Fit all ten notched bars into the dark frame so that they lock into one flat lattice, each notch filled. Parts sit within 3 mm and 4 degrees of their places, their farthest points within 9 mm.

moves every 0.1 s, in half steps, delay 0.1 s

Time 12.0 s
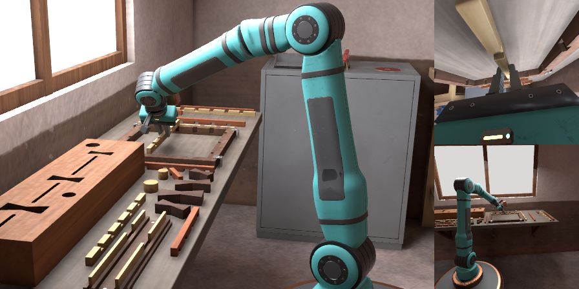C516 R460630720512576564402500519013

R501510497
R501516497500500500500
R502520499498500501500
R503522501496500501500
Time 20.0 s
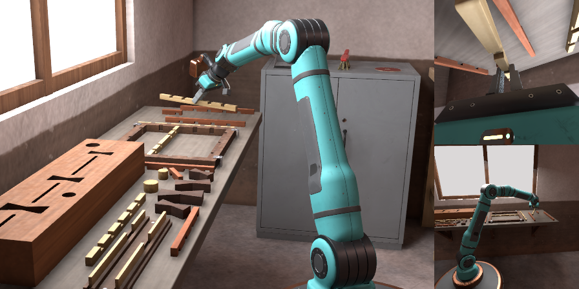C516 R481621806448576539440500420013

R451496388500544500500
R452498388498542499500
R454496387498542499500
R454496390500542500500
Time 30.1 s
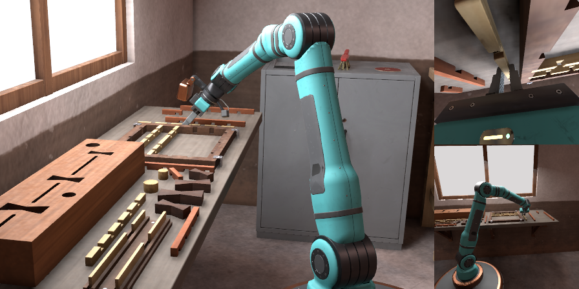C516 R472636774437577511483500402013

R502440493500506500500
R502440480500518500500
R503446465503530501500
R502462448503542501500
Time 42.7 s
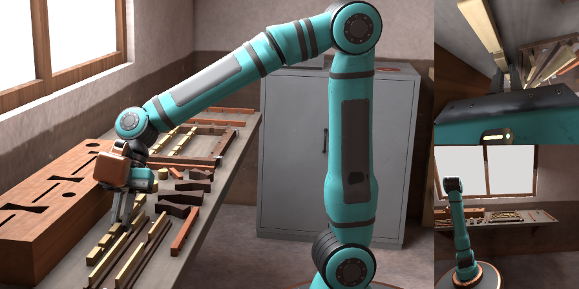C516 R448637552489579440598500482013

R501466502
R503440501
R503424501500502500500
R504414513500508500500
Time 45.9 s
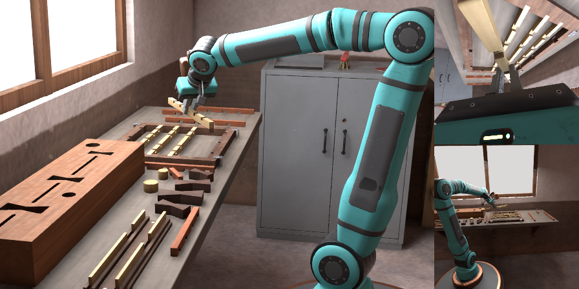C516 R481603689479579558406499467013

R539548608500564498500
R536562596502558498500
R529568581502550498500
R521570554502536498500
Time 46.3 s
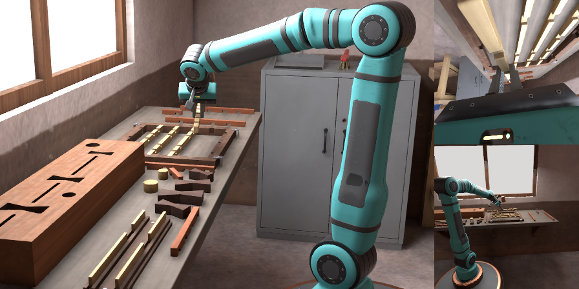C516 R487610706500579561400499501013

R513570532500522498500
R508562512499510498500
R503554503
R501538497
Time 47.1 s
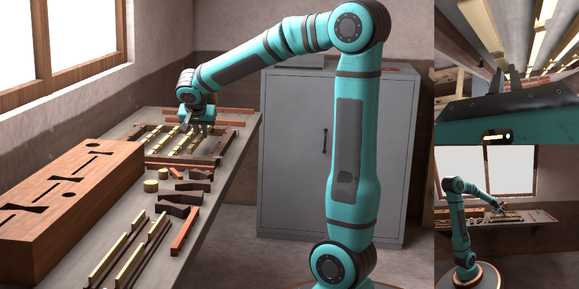C516 R490629714512579560402501518013

hold
hold
hold
hold
hold
R501496497
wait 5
R502500499504500501500
R503502501506500500500
R503506501
R502506499
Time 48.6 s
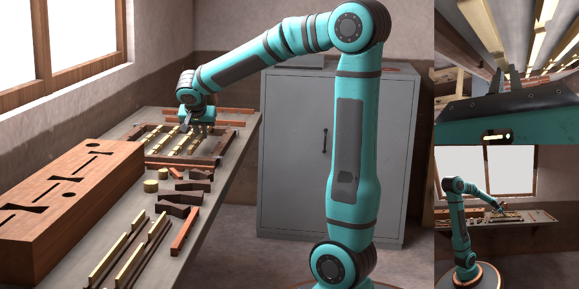C516 R490629714512578561402500518013

R501508497
R503508495502500499500
R503510497502500499500
R501514497500500500500
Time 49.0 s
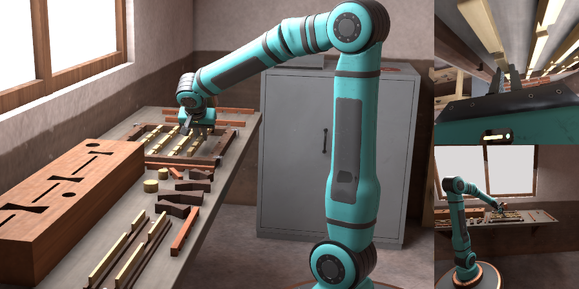C516 R490631714512578561402500519013

R502518499
R503522501498500501500
R503522501
R503522501
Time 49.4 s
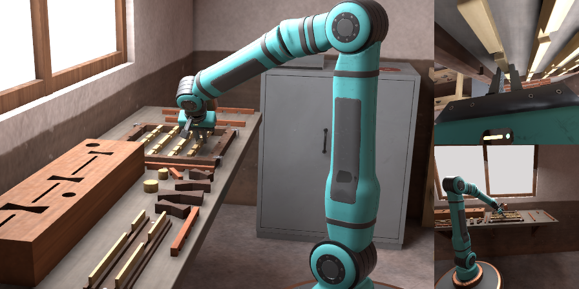C516 R490633714512578562402500519013

R503518501
R503516501
hold
hold
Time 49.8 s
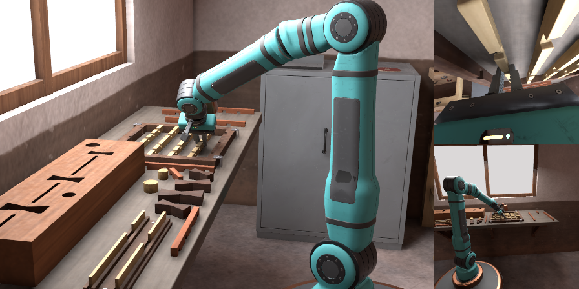C516 R490635714511578562402500519014

R503510501497500499500
R502506499
R502504499
R502502499
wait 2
R502502499498500501514
hold
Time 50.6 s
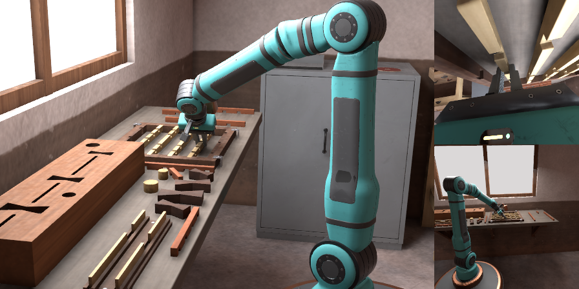C516 R490635714512578562402500519013

hold
hold
R503490497
R503478497
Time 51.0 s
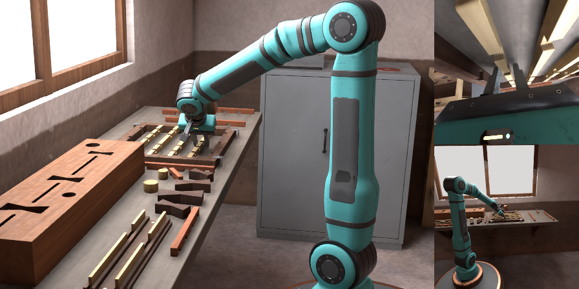C516 R490636714512578561402500519027

R502460499
R499444504500498500500
R495434523500492500500
R486432549500482500500
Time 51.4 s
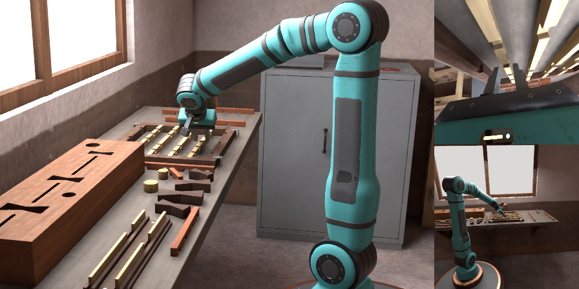C516 R490632714512578561402500519027

R478446578500470500500
R470464602502462499500
R466478616502458502500
R464488623502456502500
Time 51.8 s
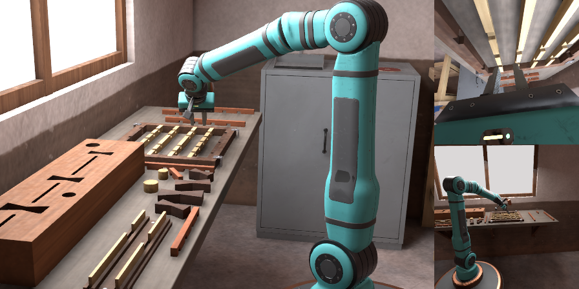C516 R486620727502579562400501502027

R464494625502454502500
R463498626504454502500
R464498626504454502500
R465496624504454503500
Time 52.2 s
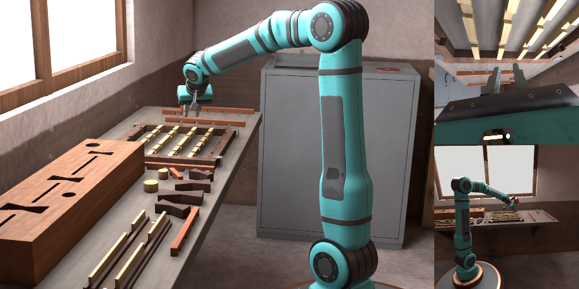C516 R479619750484579560404501474027

R464496623502454502500
R464496623501454502500
R463498623501454503500
R464496622504454502500
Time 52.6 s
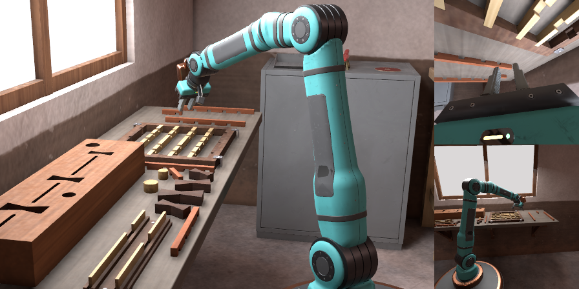C516 R472619773467578553415500447027

R465496622504454502500
R465496620503454502500
R465496619500454503500
R466496620502456501500
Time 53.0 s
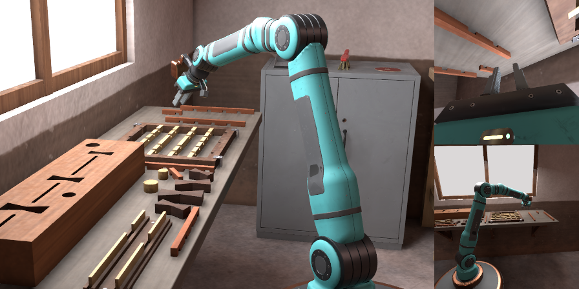C516 R465619796452578542434500425027

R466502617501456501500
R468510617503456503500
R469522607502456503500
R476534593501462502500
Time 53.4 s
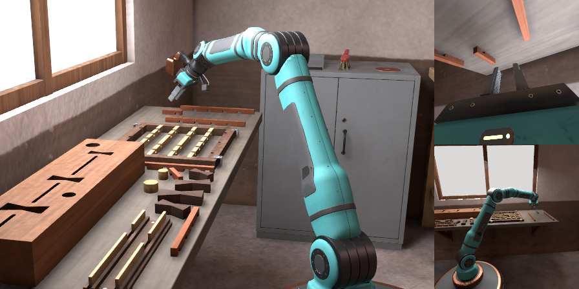C516 R459620819442577526459500409027

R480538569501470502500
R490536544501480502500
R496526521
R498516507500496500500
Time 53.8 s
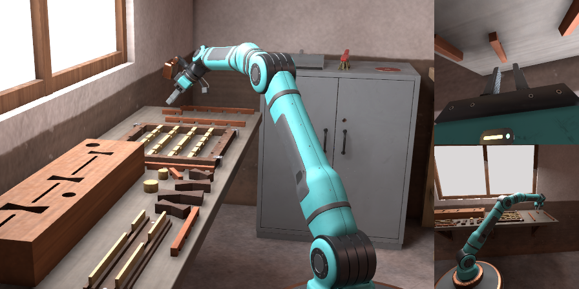C516 R454627834437577514478500402027

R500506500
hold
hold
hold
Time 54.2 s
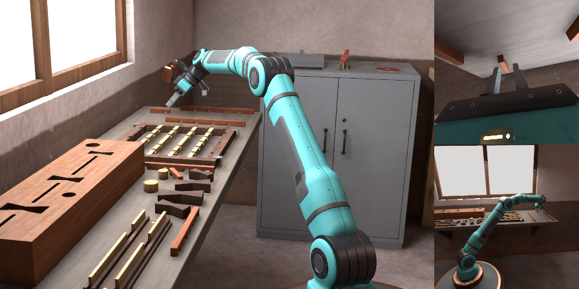C516 R454630835437577513480500402027

R501492497
R497486499
R479484507
R459488516
R448500520
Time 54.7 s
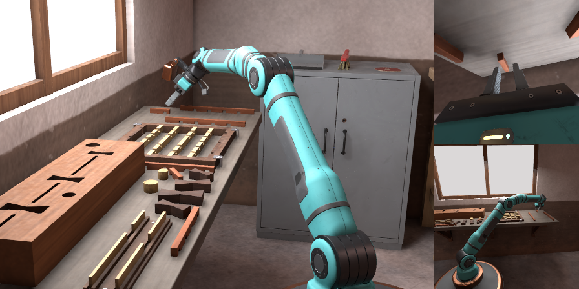C516 R453628835437577513480500402027

R452506519501498502500
R470506511
R489504504
R499498498
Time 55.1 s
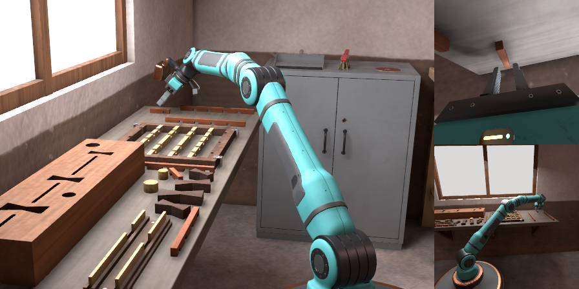C516 R444630839437577512481500402027

hold
R501496497
hold
hold
R492506501
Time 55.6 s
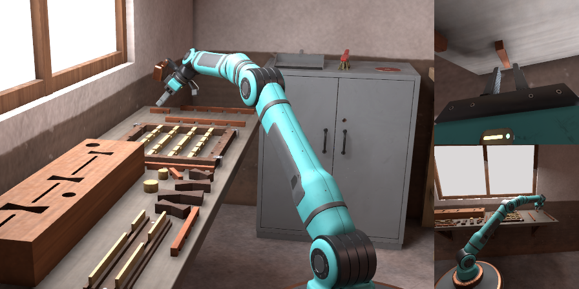C516 R444630839437576512481500402027

R482516502
R484526501
R494526500
R502518499500500500500
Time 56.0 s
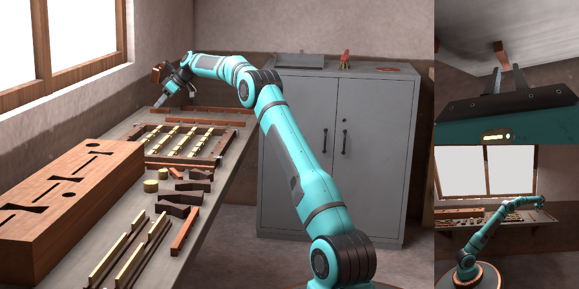C516 R441633839437576512481500402027

R502512499
hold
hold
hold
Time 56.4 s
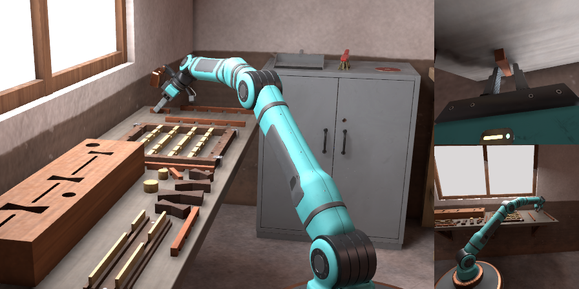C516 R441636840437577512481500402027

R503496497500500500472
hold
hold
R502496499
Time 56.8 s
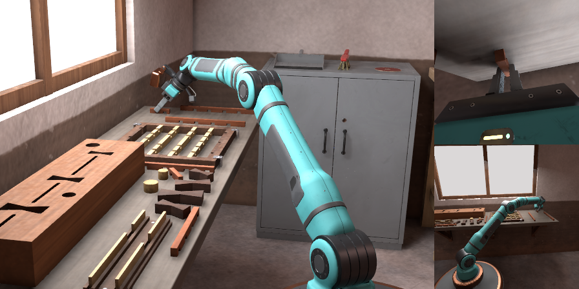C516 R441637839437577512481500402013

hold
hold
hold
R501484497
R501470496
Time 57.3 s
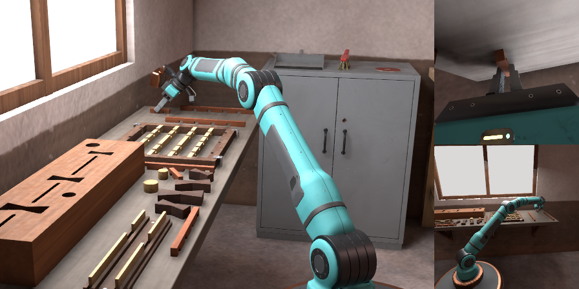C516 R441637840437577512481500402013

R501450483
R500438464
R500432432
R498438408
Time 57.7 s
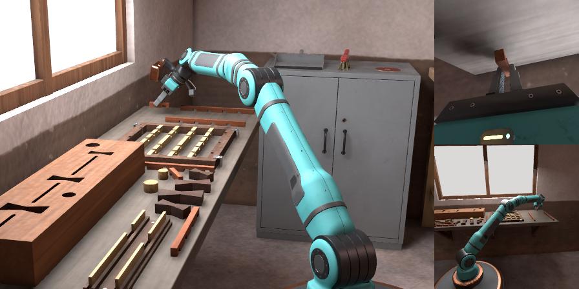C516 R441628836437577512481500402013

R498456387
R494474377
R495488373
R497492372
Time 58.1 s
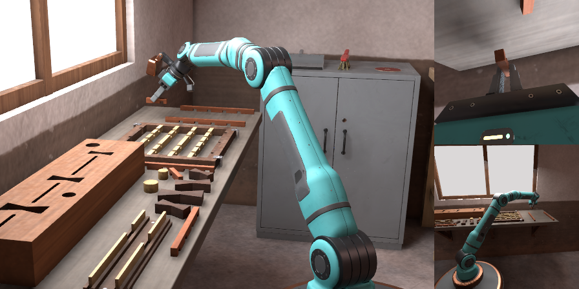C516 R440621815437576513481500402013

R497496372
R497496372
R496496372
R496496372
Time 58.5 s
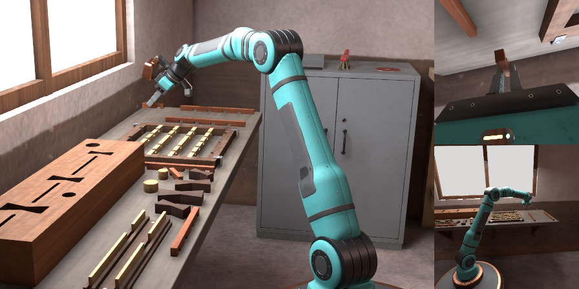C516 R439621792437576513481500402013

R497496372
R497496372
R497496372
R497496372
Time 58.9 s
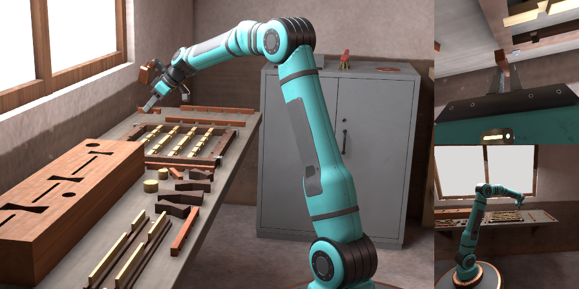C516 R438621768437576513481500402013

R495496373
R495498373
R495500375
R497506379
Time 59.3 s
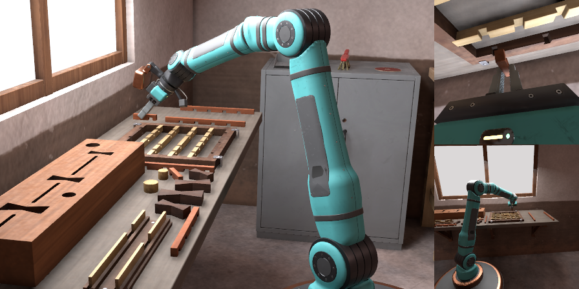C516 R437621748437576513481500402013

R499514391
R498524408497502499500
R500528437
R500526462
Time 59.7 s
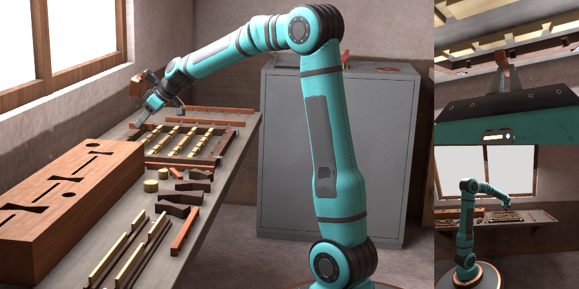C516 R436625726437577513480500402013

R500518483
R502510493
R501502497
hold
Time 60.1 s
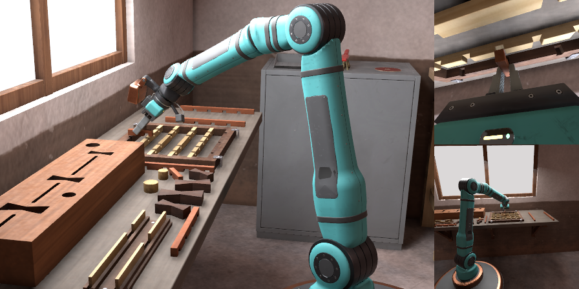C516 R436629723437577512480499402013

hold
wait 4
R502500499501498502500
R502504499
R504510499501498502500
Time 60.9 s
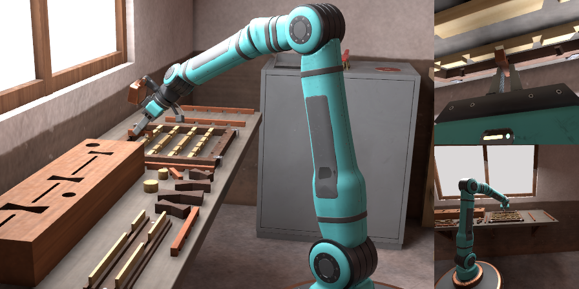C516 R436629723437577512481499402013

R501512497
R501514497
R499514498
R501512497
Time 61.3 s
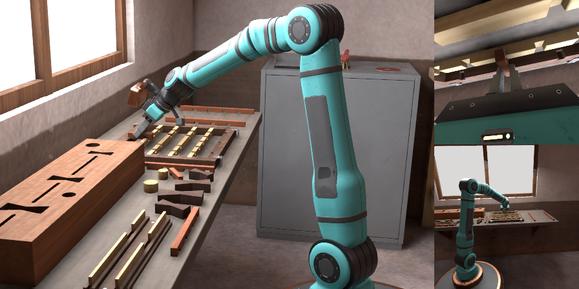C516 R436632723436576512481499402013

R501512497
R501512497
R501514497
R499512498
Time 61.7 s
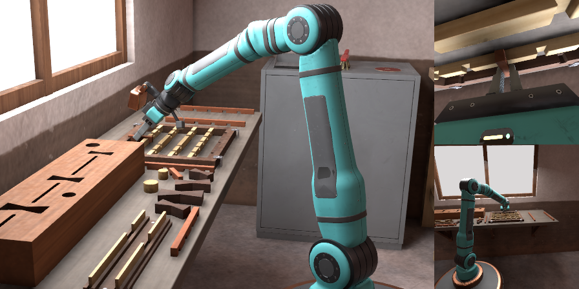C516 R436634723436576512481499402013

R499512498
hold
R499506498
hold
R499504498
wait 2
R499506498
R499510498
R497512499
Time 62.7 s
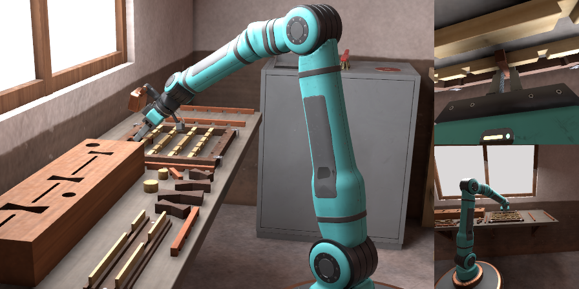C516 R436635723436576512481500402013

R497514499
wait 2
R499512498
R499508498
hold
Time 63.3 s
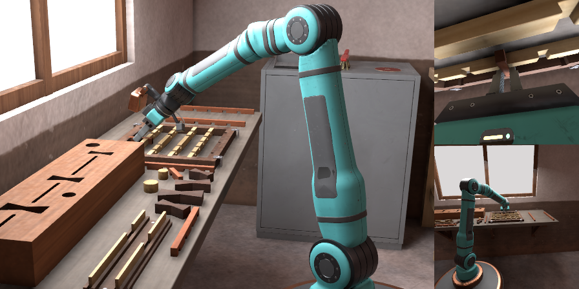C516 R436635723436576512481500402013

hold
R499506498
hold
hold
R499506498499500498515
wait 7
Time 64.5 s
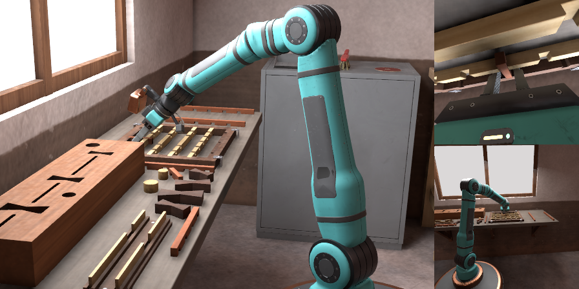C516 R435637723436576512481499402028

R503488497
R504478499
R504460501
R506442504
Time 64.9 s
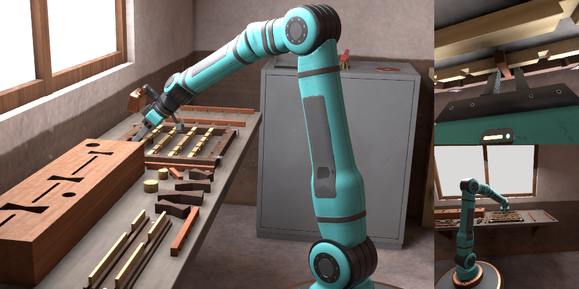C516 R435635723437576512481499402028

R511430520
R525430542
R539442571
R552460592
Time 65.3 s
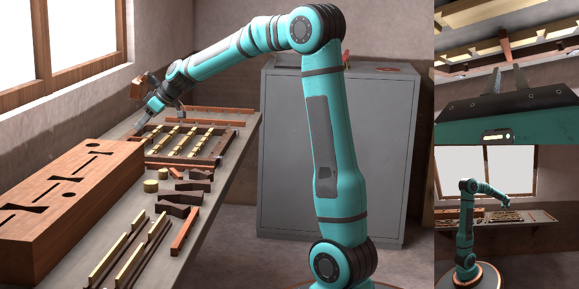C516 R437624726436576512481499402028

R557476607
R561486612
R562494614
R563498614
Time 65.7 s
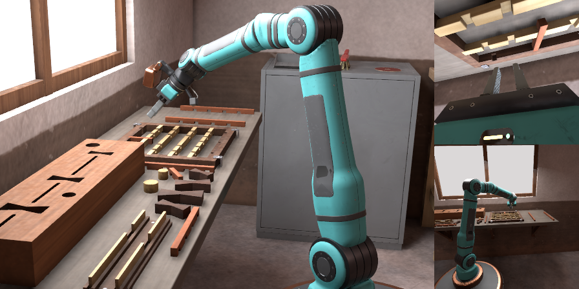C516 R447619745436576511481499402028

R563498614
R564496616
R563496614
R562496614502502499500
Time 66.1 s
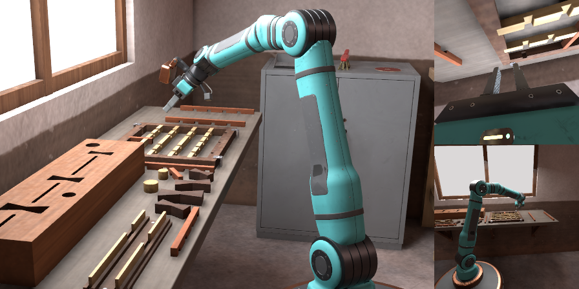C516 R459619767436576511481499402028

R562496614
R562498616
R565498615
R564498613
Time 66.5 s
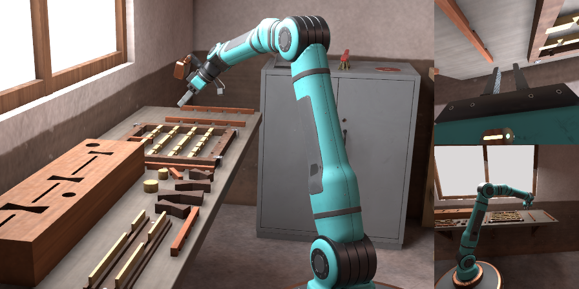C516 R470619789437577512481500402028

R562496614
R562496614
R562496614
R562496614
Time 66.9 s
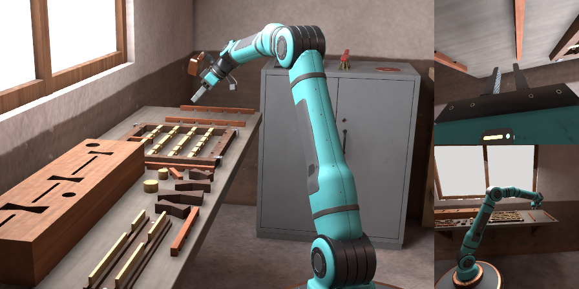C516 R482619810437577512481500402028

R562502614
R562514612
R556526603
R550536591
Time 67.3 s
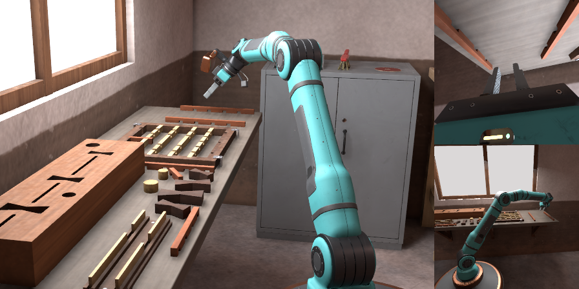C516 R492619829437577512481500402028

R538538567
R526536544
R513528521
R504518507
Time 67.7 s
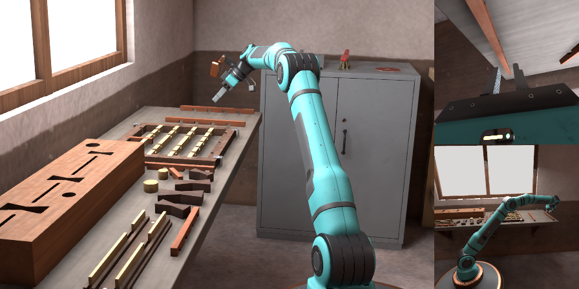C516 R501627846437577512481500402028

R502508499
hold
hold
hold
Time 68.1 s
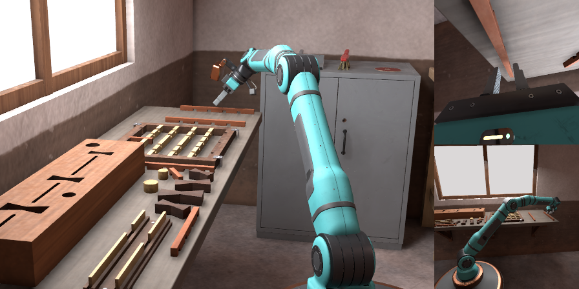C516 R501630847437577512480500402028

hold
R501506497
R501516497
R501524497500502500500
R502526499
R501520497
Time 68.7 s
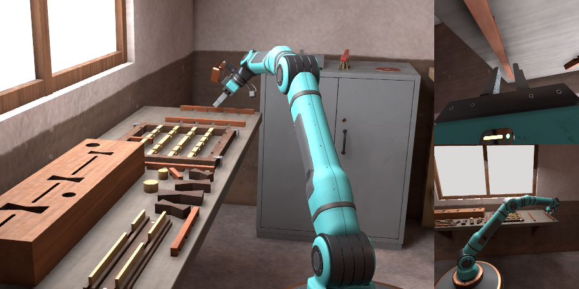C516 R501633847437577513480500402028

R501512497
R501504497
hold
hold
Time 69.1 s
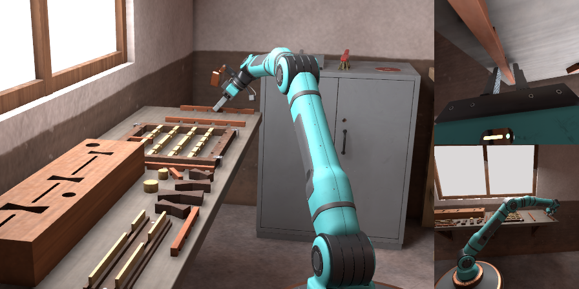C516 R501636847437577513480500402028

R502496499500500500472
hold
hold
hold
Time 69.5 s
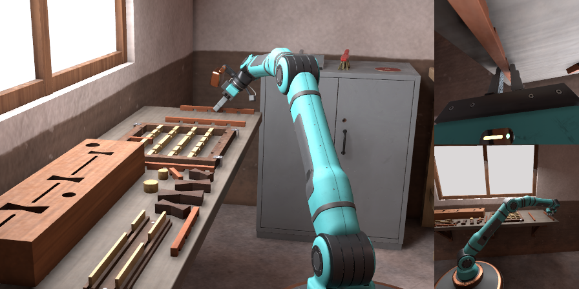C516 R501637847437577513480500402013

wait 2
R501484497
R501468496
R498448484
R494434464
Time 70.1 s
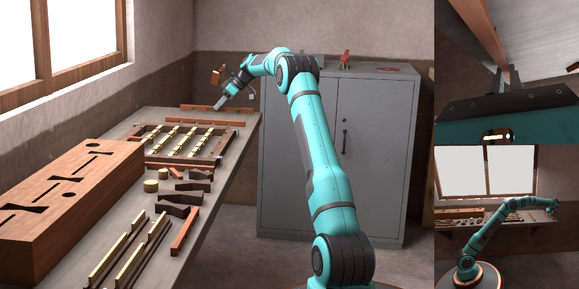C516 R501635847437577513480500402013

R485430435
R479434410
R474450390
R472468380
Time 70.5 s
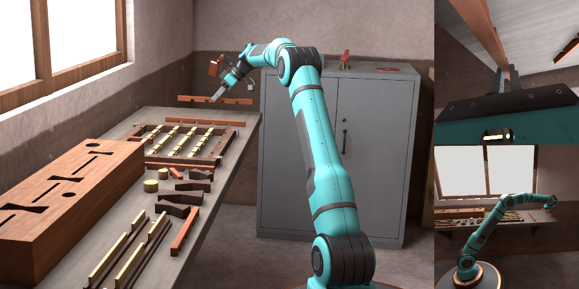C516 R498623837437577513480500402013

R471484377
R470492375
R473496376
R472498374500498500500
